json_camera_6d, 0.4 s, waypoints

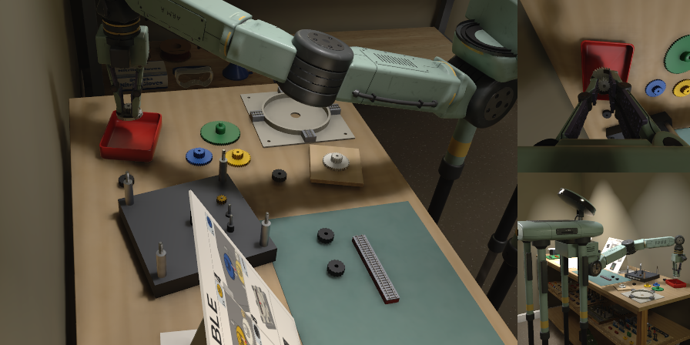R -248 -132 1110, -7 77 63, 100 3 7, 16. Base. Camera 703, 7 -77 -63
{"arm": {"position": [-0.248, -0.132, 1.110], "rotation": [-0.034, -0.635, 0.772, 0.997, 0.035, 0.072], "gripper": 0.016}, "base": [0.000, 0.000, 0.000]}

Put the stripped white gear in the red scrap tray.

{"arm": {"position": [-0.257, -0.099, 1.146], "rotation": [-0.033, -0.633, 0.773, 0.997, 0.036, 0.072], "gripper": 0.000}, "base": [0.000, 0.000, 0.000]}
